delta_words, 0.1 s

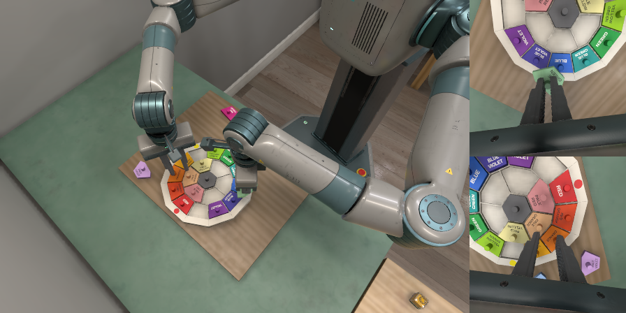R -184 735 386, 0 100 0, -94 0 -33, 30. L 8 722 320, 0 100 0, 2 0 100, 10. Base. Camera 808, -3 87 50, 100 3 0

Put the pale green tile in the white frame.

R left 36 away 8 ccw 10 L left 24 away 28 ccw 31 close 10 B500500500
